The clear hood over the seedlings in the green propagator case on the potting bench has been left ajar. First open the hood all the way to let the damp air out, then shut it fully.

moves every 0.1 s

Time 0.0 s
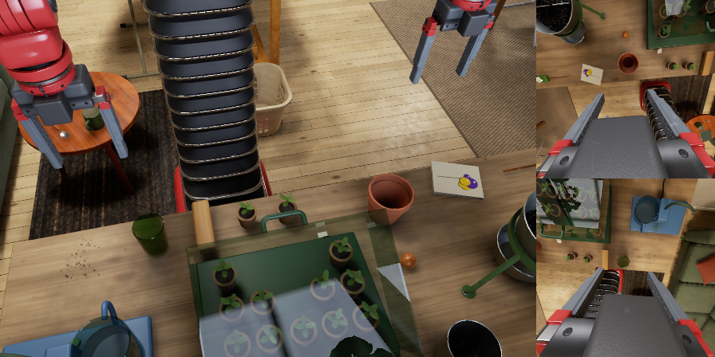C553 R432616344500600500402500478080e409556389 L574621398501600499402501478080e526561423

R498500502 L497500502500500500460
L490505496499497503500
Re520491501 L486509484496493504500e523501499
L479515465492486507500e524508497
L473521448488479509500e524515495
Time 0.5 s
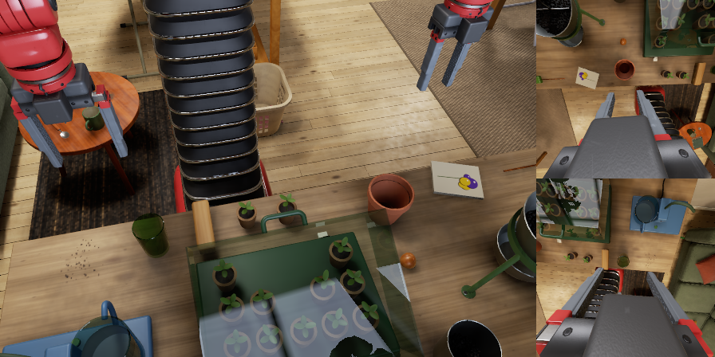C553 R432615344500600500402500478080e409556389 L570623391498600494405496470040e526563423

Re519493501 L467524437485474512500e521517494
Re519492501 L466524429482472512500e518518494
Re519492501 L465523430481472512500e512521495
Re519490501 L463521434481472512500e505526498
Re519490501 L467517449483475511500e504533503
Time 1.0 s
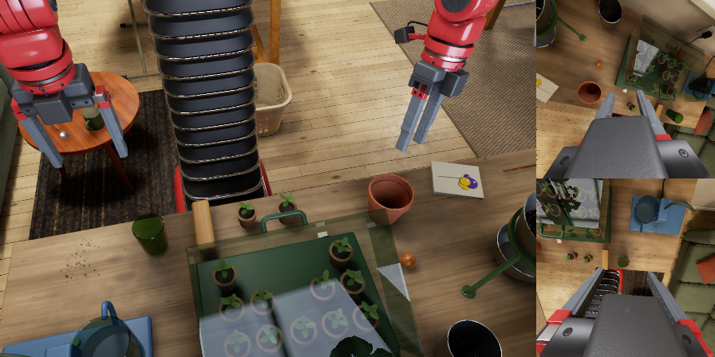C553 R432615344500600500402500478080e408556389 L556633364488594469425471440040e525572420

L475510468486481508500e508537509
L486501483488486504500e517540516
L494494489489489501500e531544523
L486499495492493502500e541546525
L481506500494495503500e540541525
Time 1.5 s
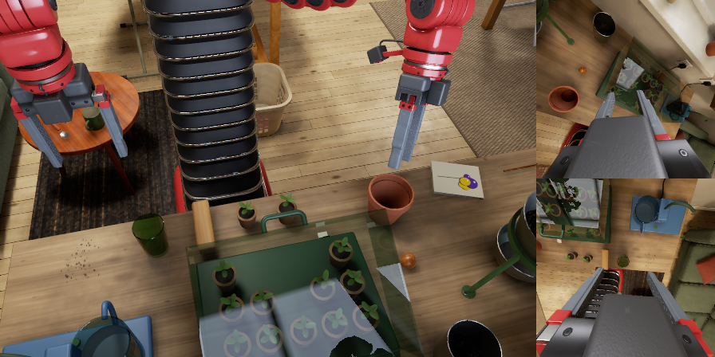C553 R432615344500600500402500478080e409556389 L550633356490588454439458433040e527588426

L478509501495495504500e532533523
L477505499492491505500e531530527
R497502501 L470504499489487506500e530532534
L462506501486484507500e529534540
L455509502484481509500e522534542
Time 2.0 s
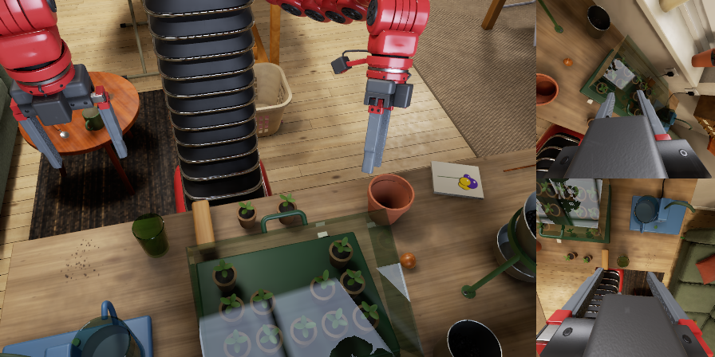C553 R432616344500600500402500478080e408556389 L539637356493581442453446430040e536602438

L450510502482479510500e515537538
Re519491501 L445511502480477511500e503543533
L441511502478476512500e489552528
L439510503476475513500e476554524
L439509504475475514500e466553522
